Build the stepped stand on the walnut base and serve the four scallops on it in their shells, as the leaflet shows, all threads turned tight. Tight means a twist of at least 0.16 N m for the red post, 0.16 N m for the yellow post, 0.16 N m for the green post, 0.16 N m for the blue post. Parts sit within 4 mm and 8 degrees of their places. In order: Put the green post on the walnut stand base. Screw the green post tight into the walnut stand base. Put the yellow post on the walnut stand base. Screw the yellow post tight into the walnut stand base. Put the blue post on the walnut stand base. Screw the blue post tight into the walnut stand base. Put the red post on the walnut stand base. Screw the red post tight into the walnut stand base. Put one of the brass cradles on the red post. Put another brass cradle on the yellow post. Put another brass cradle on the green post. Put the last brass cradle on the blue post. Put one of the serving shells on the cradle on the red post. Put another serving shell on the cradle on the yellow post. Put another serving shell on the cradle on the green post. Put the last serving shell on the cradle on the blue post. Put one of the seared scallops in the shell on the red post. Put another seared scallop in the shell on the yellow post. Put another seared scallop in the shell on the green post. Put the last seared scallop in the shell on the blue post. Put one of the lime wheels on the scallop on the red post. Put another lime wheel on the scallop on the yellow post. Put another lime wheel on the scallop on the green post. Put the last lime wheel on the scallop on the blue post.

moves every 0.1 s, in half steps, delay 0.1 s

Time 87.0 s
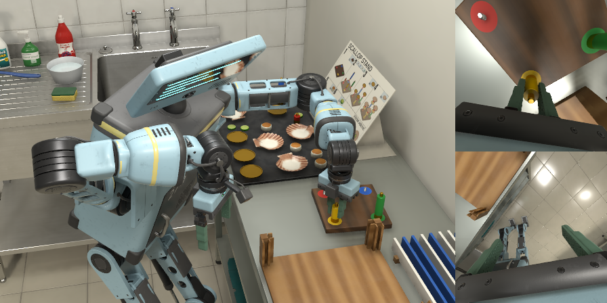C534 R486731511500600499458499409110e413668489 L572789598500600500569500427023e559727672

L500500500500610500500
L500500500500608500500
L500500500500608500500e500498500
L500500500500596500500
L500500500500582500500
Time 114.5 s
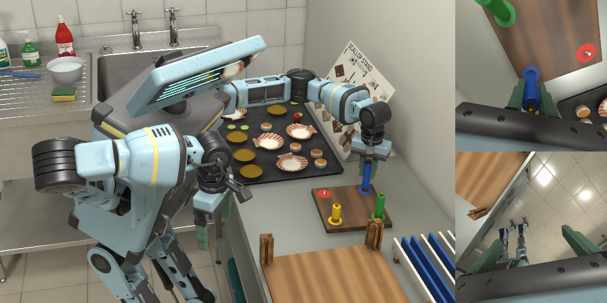C534 R486731511500600499458499409110e413669489 L601781634500600500416500554023e553732693

L500500500500610500500e500494500
L500500500500612500500
L500500500500610500500
L500500500500610497500
L500500500498612499500e499494502
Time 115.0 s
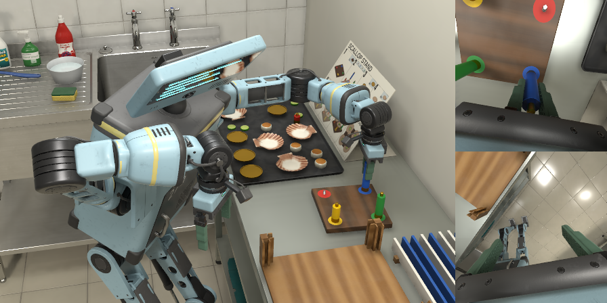C534 R486731511500600499458499409110e413669489 L601781635499600500502500600023e553732693

L500500500500612500500
L500500500500612500500
L501500498498610499500
L501500498498610499500e499496502
L500500500498610499500
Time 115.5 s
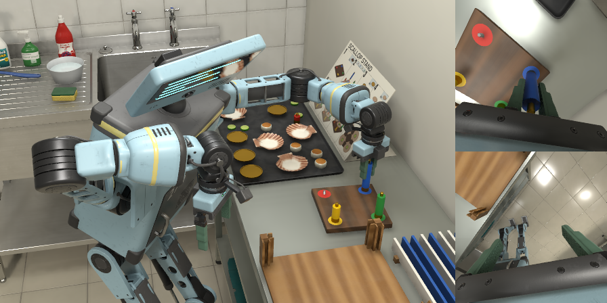C534 R486732511500600499458499409110e413668489 L601781635499600501588500548023e553732693

L500500500498612499500
L500500500498612499500
L501500498498610499500e500494503
L500500500498610499500
L500500500498610499500
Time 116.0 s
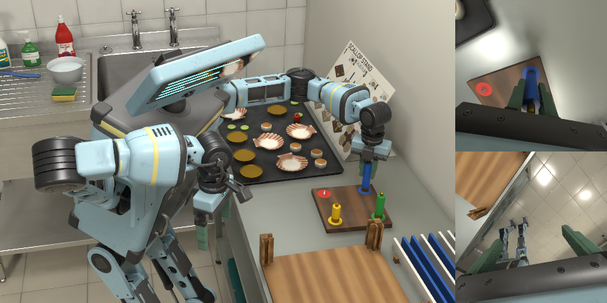C534 R486732511500600499458499409110e413668489 L601782635500600501585501448023e553731693

L500500500498610499500
L500500500498610499500e499496502
L500500500498612499500
L500500500498612499500
L500500500498610499500
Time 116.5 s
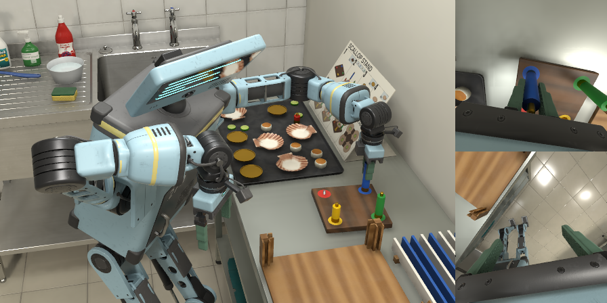C534 R486731511500600499458499409110e413668489 L601782635500600500498500400023e553730693

L500500500498602499500e500496503
L500500500498564499500
L500500500498524499500
hold
hold
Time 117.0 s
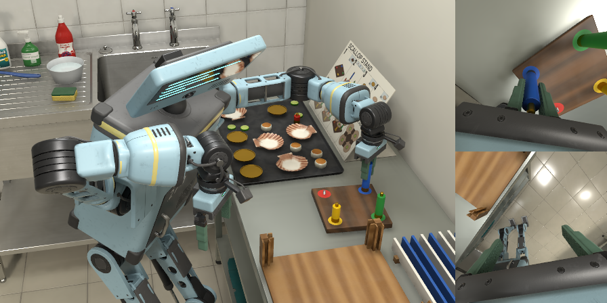C534 R486731511500600499458499409110e413668489 L601782634500600500434500425023e553730693

L500500500498500499510
L500500500498500499509
hold
hold
L500500500500492500500
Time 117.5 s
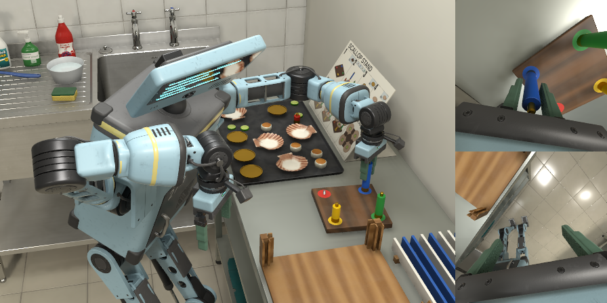C534 R486731511500600499458499409110e413668489 L601782635500600500434500425032e553730694

L500500500500454500500
L500500500500412500500
L500500500500394500500e501498498
L498500499499392502500
L500500500499388502500
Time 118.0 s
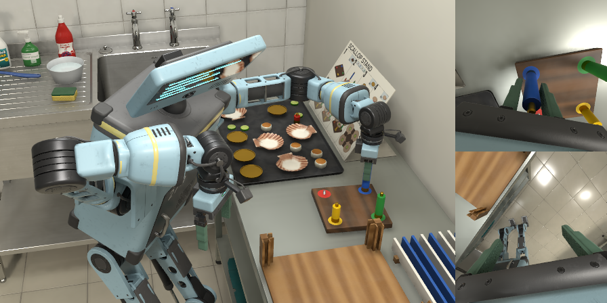C534 R486731511500600499458499409110e413668489 L601782635500600500482500402032e553730694

L500500500500388500500
L500500500500388500500e501498498
L500502500500388500500
L500500500500390500500
L500500500499390502500e501500498
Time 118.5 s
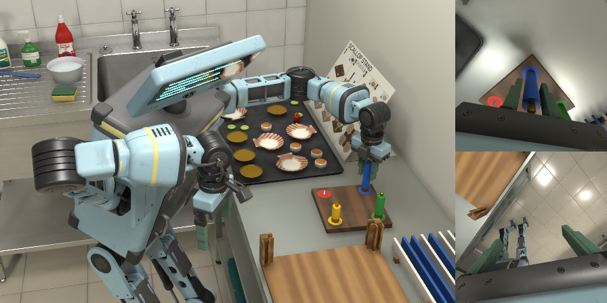C534 R486731511500600499458499409110e413668489 L601782635501600500577500436032e553731694

L500500500499390502500
L500500500500390500500
L500500500502390501500
L500500500499390502500e500496500
L500500500500388500500
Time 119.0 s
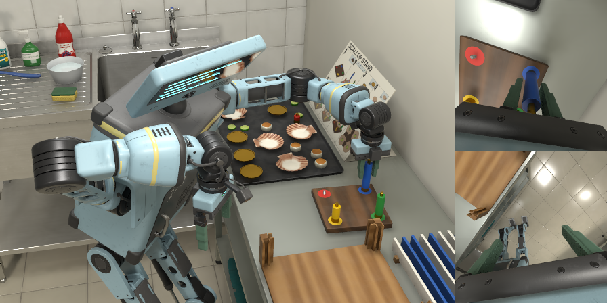C534 R486731511500600499458499409110e413669489 L601782635500600501594500533032e553732693

L500500500500388500500
L498502499499388502500
L500500500500390500500e500500500
L500500500500390500500
L500500500500390500500
